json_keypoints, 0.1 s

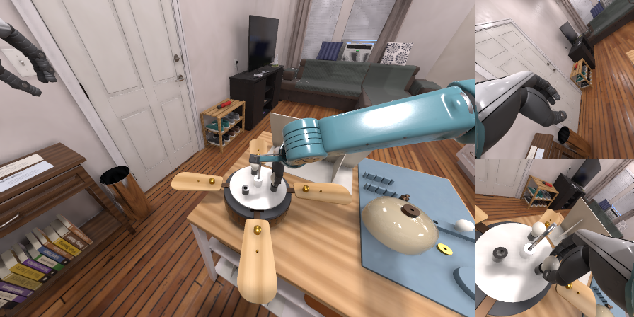R 518 -120 192, 0 1 -100, 98 -17 0, 28, tips 15 25 124, 21 69 125, 4 67 125. L 507 388 466, 34 1 -94, -94 -5 -34, 26, tips 15 -26 124, 21 -68 125, 5 -68 125. Base. Head 0 39. Camera 173 0 545, 78 0 -63, 0 -100 0
{"right": {"points": [518.0, -120.5, 312.4, 494.2, -115.5, 192.5, 541.1, -123.8, 192.3], "thumb": [14.9, 25.1, 124.1], "index": [21.1, 68.6, 125.4], "middle": [4.3, 66.8, 125.3]}, "left": {"points": [465.9, 386.8, 578.8, 485.2, 387.1, 458.1, 528.7, 389.5, 474.0], "thumb": [15.1, -26.3, 124.2], "index": [21.4, -67.6, 125.0], "middle": [4.6, -67.9, 125.3]}, "base": [0.0, 0.0, 0.000], "head": [0.001, 0.681]}

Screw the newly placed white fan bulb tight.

{"right": {"points": [518.5, -119.9, 313.0, 505.2, -108.8, 193.1, 531.0, -129.0, 192.8], "thumb": [16.9, 35.4, 121.9], "index": [20.4, 60.8, 123.7], "middle": [3.8, 64.2, 124.5]}, "left": {"points": [465.7, 386.9, 578.9, 485.2, 387.1, 458.2, 528.5, 389.4, 474.1], "thumb": [14.9, -26.1, 124.2], "index": [21.4, -68.2, 125.0], "middle": [4.5, -67.4, 125.2]}, "head": [-0.001, 0.682]}
